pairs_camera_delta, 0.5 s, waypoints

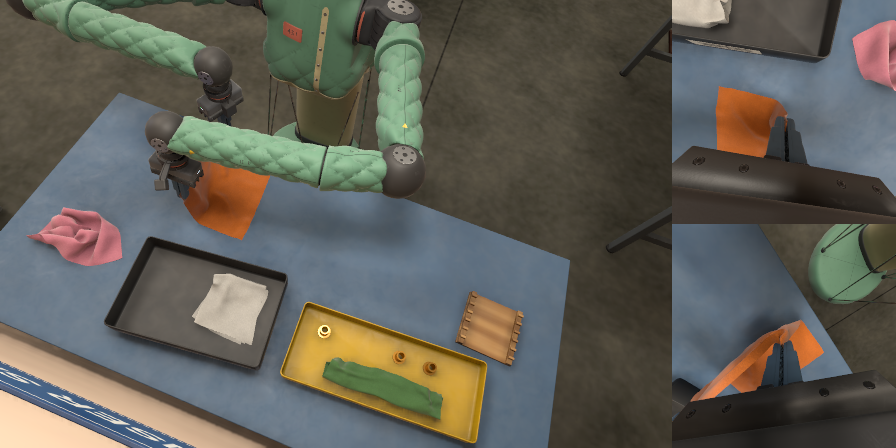R -307 -276 1171, -10 44 89, 69 -61 38, 2. L -387 -79 1063, -14 56 82, -94 -34 7, 2. Base. Camera 1089, 9 -44 -89

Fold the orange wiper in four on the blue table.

R: position x=+18 y=+17 z=+19 rotation rx=+1.5 ry=-4.6 rz=+5.1 grip=-2 | L: position x=+24 y=+18 z=+18 rotation rx=+2.1 ry=-5.9 rz=+1.7 grip=-2 | base forward=+0 left=-1 turn_left=+0.0
